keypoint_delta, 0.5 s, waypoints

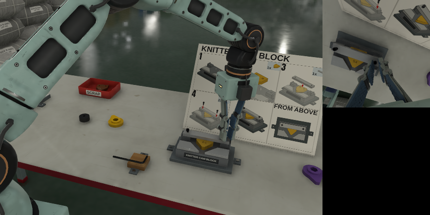R 205 447 677, -2 100 -2, 95 2 31, 15. Base. Camera 530, 1 48 88, 100 -3 0

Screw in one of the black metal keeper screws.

R494500491508501503500499501 B500500500
